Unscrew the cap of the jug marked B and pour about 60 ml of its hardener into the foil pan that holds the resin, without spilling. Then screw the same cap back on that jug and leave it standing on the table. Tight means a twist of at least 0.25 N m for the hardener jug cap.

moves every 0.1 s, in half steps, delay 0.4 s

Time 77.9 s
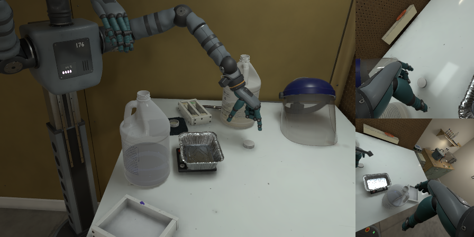C529 R457556464500600500566500425096t515488623i521606624m504606625r487607622l472604602e390515438 L562635489490600499410491543071t515512623i516395624m506457575r490460566l479461560e504549537

L467374520496514479500e477534572
L474372533495510473500e478542562
L480376546495502471500e480548552
L483384558495496471500
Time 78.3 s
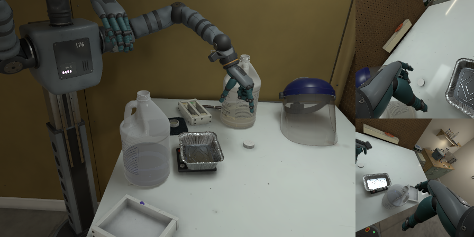C529 R457556464500600500566500425096t515488623i521606624m504606625r487607622l472604602e390515438 L553614489491600497416493553071t515512623i516395624m506457575r490460566l479461560e500550555

L484398565493490471500
L484414563493486473500
L485434559494486479500
L486452549494488485500
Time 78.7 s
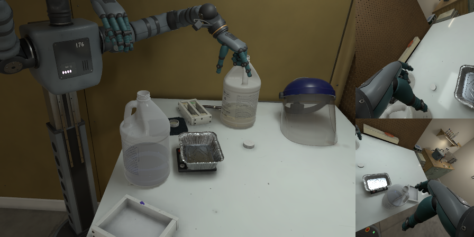C529 R457556464500600500566500425096t515488623i521606624m504606625r487607622l472604602e390515438 L549583499515599492419516556071t515512623i516395624m506457575r490460566l479461560e494563572

L490470533495492491500
L492484517498496496500
hold
hold
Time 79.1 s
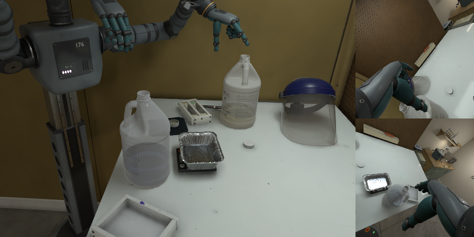C529 R457556464500600500566500425096t515488623i521606624m504606625r487607622l472604602e390515438 L547567512532594489418534546071t515512623i516395624m506457575r490460566l479461560e491572576

hold
hold
L498500500
hold
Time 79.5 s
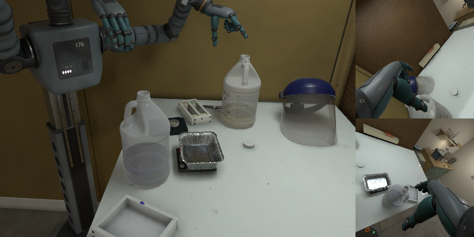C529 R457556464500600500566500425096t515488623i521606624m504606625r487607622l472604602e390515438 L547565514534593488418536544071t515512623i516395624m506457575r490460566l479461560e491574576

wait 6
L498502502500498500500
L500504502
L502508502502498502500
L503510504502498504500
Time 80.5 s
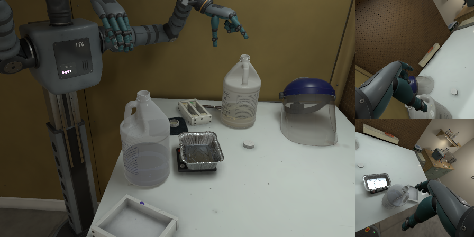C529 R457556464500600500566500425096t515488623i521606624m504606625r487607622l472604602e390515438 L547566514534593489418535544071t515512623i516395624m506457575r490460566l479461560e491573576

L503512504502496504500e505504493
L506516503501496506500e505510495
L508518503501496506500e505508493
L509522505503494506500e502506496
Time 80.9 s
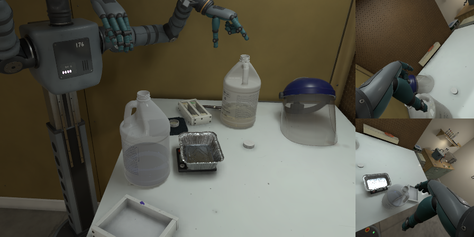C529 R457556464500600500566500425096t515488623i521606624m504606625r487607622l472604602e390515438 L548567514533594490416534543071t515512623i516395624m506457575r490460566l479461560e491574576

L510522503503494506500e505506493
L508526501503494508500e507508489
L510526501505494509500e507508489
L510530501505494507500e505506493
